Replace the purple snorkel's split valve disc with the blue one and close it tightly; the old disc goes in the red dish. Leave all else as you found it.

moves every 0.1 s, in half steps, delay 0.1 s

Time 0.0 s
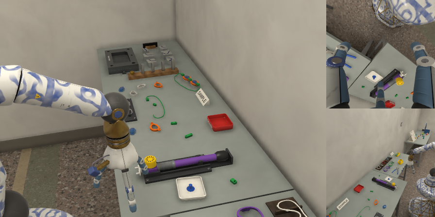C530 R469664417501600500465500594142t500418647i571541647m429541647e400571387

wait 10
R500496500
R500486500e500486500
R500474500e500472500
R500462500e500462500
R500452500e498460499
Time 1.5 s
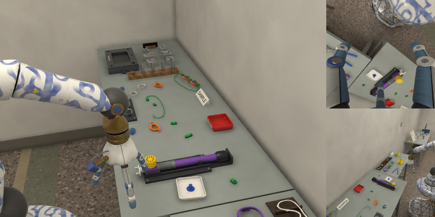C530 R469660417501600500465500594142t500418647i571541647m429541647e400568387

R500450500e498460499
R500456500e500460500
R500460500e500460500
R500460500e500460500
R500460500e500460500
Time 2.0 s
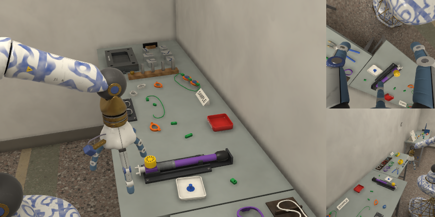C530 R469647417501600500465500594142t500418647i571541647m429541647e399557387

R500460500e500460500
R500462500e500460500
R500462500e501460502
R500462500e500460500
R500460500e500460500
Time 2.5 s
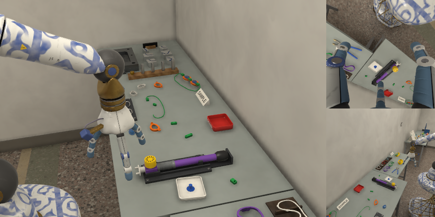C530 R469636417501600500465500594142t500418647i571541647m429541647e399546387

R500460500e500460500
R500464500e502460501
R500474500e505460503
R500486500e504476501
hold
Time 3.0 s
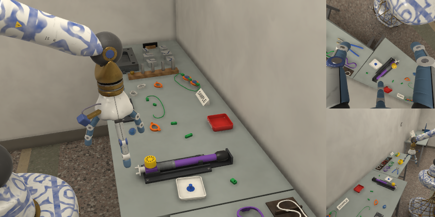C530 R469627417501600500465500594142t500418647i571541647m429541647e400534387

hold
hold
B502504500
B504510500
R501500502 B507518500
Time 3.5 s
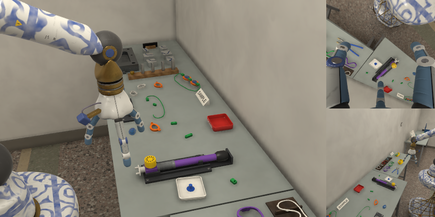C530 R469627418501600500465500594142t500418647i571541647m429541647e400534388

B509524500
B512530499
B514536499
B516542500
B518547500
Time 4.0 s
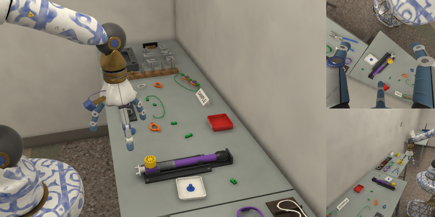C530 R470627436501600500465500594142t500418647i571541647m429541647e400534403

B520552499
B522556499
B523559499
B524562499
B525564500
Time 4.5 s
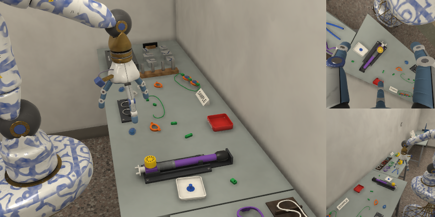C530 R470627468501600500466500594142t500418647i571541647m429541647e401534435

B526565500
B526565499
B526565499
B525564499
B524563499
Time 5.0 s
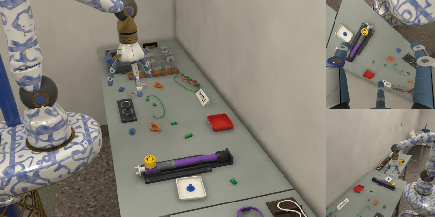C530 R471627507501600500466500594142t500418647i571541647m429541647e402534474

B523561499
B523558500
B521554500
B519549499
B518545499
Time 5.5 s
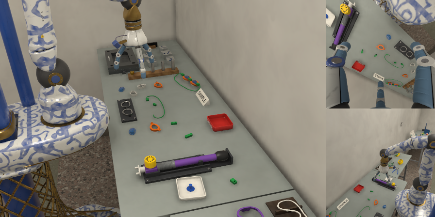C530 R472627542501600500466500594142t500418647i571541647m429541647e402534509

B516540500
B513534500
B510527499
B508521499
B506514500
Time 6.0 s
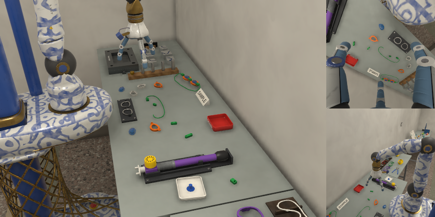C530 R473627562501600500466500594142t500418647i571541647m429541647e403534531

B503507500
hold
hold
hold
hold
R502500491500518500500t500505500i495497500m505497500
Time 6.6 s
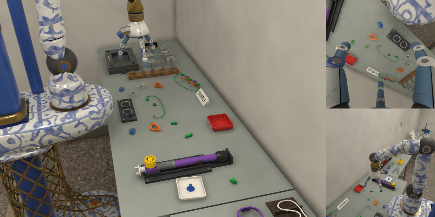C530 R473627565501600500466500594142t500418647i571541647m429541647e403534535

R503500480501542502500t500511500i491495500m509495500
R503500468499570502500t500511500i490494500m510494500
R503498455498592501500t500510499i491495499m509495499
R505498440499604498500t500507500i491495500m509495500
R508500429499608498500t500506500i490495500m510495500
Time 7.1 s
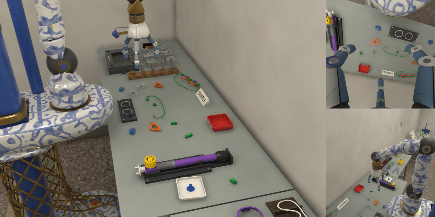C530 R474627558500600500516500599122t500430647i560534647m440534647e402534535

R508500422498608501500t500505500i490494500m510494500
R508500421498608501500t500506500i490494500m510494500
R509500418498608501500t500507500i490494500m510494500
R508500416498606501500t500508500i490494500m510494500
R509500418498606501500t500509500i490494500m510494500
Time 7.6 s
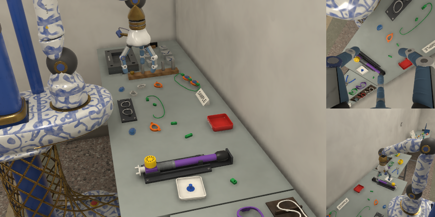C530 R476627536500600500593500536094t500440647i545526647m455526647e401534534

R509498418498608499500t500509500i490494500m510494500
R509498418498608499500t500509500i490494500m510494500
R507500419498606501500t500509500i495497500m505497500
R509502418498608501500t500512500i495497500m505497500
R509506418498608501500t500512500
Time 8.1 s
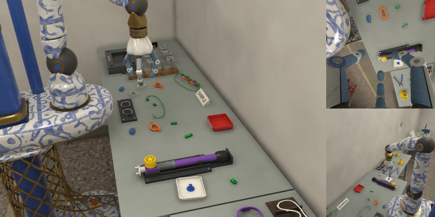C530 R478627513500600501578501438063t500454647i532518647m468518647e406534533

R508514421498606499500t500503499i494496498m507496498
R509524424498608499500t500510497i485491495m515491495
R507536431498608501500t500502500i498499500m501499500
R506548436498606501500t500508498i494497498m505497498
R505558446498606501500t500499501i508505502m492505502
